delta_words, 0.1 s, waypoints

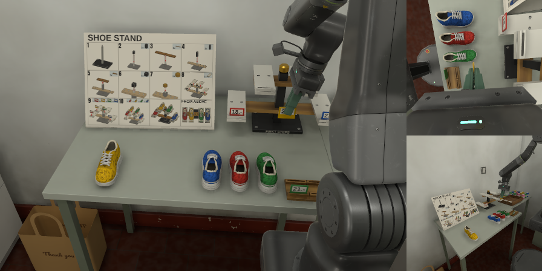R 223 506 798, -25 97 2, 8 0 100, 2. Base. Camera 687, 0 60 80, 100 0 0

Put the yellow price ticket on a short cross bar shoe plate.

R left 21 up 28 away 38 ccw 1 tipleft 1 close 2 B500500500
